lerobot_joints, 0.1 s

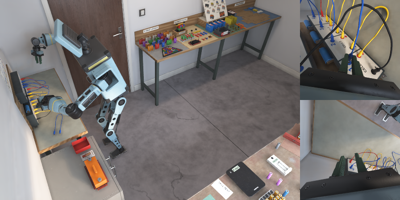R joints 95 88 -70 91 99 -85 -36, 424 -568 233, 20 16 -97, -62 78 0, 30. L joints 86 21 -88 91 41 -38 100, 570 -62 113, 52 -60 -61, 0 71 -70, 12. Torso joints 474. Base. Camera 435 1616 1432, -37 -63 -68, -85 52 -2
{"right_j1.pos": 94.9, "right_j2.pos": 88.3, "right_j3.pos": -70.4, "right_j4.pos": 90.6, "right_j5.pos": 98.5, "right_j6.pos": -85.3, "right_j7.pos": -35.9, "right_grip.pos": 28, "left_j1.pos": 85.5, "left_j2.pos": 20.8, "left_j3.pos": -87.7, "left_j4.pos": 91.5, "left_j5.pos": 40.6, "left_j6.pos": -38.3, "left_j7.pos": 99.7, "left_grip.pos": 11, "t1.pos": 474.3, "forward.pos": 0.0, "left.pos": 0.0, "turn_left.pos": 0.0}

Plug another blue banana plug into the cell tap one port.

{"right_j1.pos": 94.9, "right_j2.pos": 88.3, "right_j3.pos": -70.4, "right_j4.pos": 90.6, "right_j5.pos": 98.5, "right_j6.pos": -85.3, "right_j7.pos": -35.9, "right_grip.pos": 28, "left_j1.pos": 85.3, "left_j2.pos": 20.5, "left_j3.pos": -87.5, "left_j4.pos": 90.2, "left_j5.pos": 41.1, "left_j6.pos": -37.6, "left_j7.pos": 99.4, "left_grip.pos": 0, "t1.pos": 474.3, "forward.pos": 0.3, "left.pos": 0.0, "turn_left.pos": 0.0}
